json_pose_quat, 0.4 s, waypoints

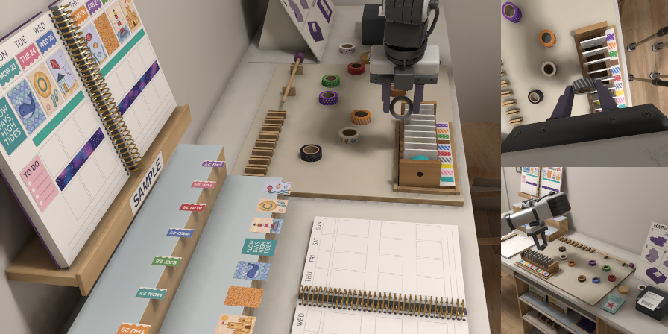R 600 86 122, 5 -30 -95, -99 -17 0, 41. Camera 442 1105 647, 35 -77 -53, -93 -37 -8
{"arm": {"position": [0.600, 0.086, 0.122], "rotation": [0.099, 0.756, -0.637, 0.116], "gripper": 0.041}}

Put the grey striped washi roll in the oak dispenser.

{"arm": {"position": [0.561, 0.114, 0.114], "rotation": [0.176, 0.736, -0.623, 0.200], "gripper": 0.036}}
